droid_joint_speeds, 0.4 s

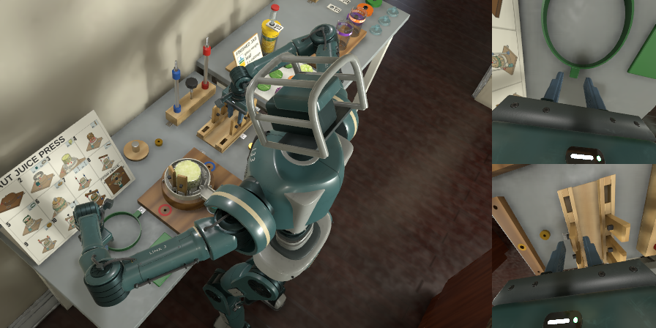R joints 99 58 -121 116 -97 68 -32, 391 -265 122, 0 -1 -100, 100 0 0, 34. L joints 80 66 -109 95 -98 62 -59, 427 384 49, 1 0 -100, -100 0 -1, 39. Torso joints 455. Base. Camera -175 659 1395, 26 -50 -82, -80 -59 11

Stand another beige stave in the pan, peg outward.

[-0.09, -0.04, -0.02, -0.06, -0.07, -0.08, 0.01, 0.94, 0.00, 0.00, 0.00, 0.00, 0.00, 0.00, 0.00, 0.64, 0.000, 0.000, 0.000, 0.000]
